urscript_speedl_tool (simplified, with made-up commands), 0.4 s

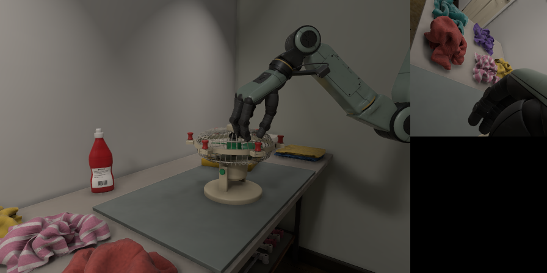R 127 105 647, -7 98 21, -92 2 -39, 26, tips 20 33 148, 31 79 150, 8 79 150, -13 48 80. Base. Camera 347, 0 17 98, 100 0 0

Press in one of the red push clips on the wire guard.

speedl(in_tool([0.011, -0.003, 0.054, -0.01, -0.02, -0.07]), a=5)
rq_move(197)
set_thumb([0.000, 0.000, 0.000])
set_index([0.000, 0.000, 0.000])
set_middle([0.000, 0.000, 0.000])
set_ring([0.000, 0.000, 0.000])
set_base([0.000, 0.000, 0.000])
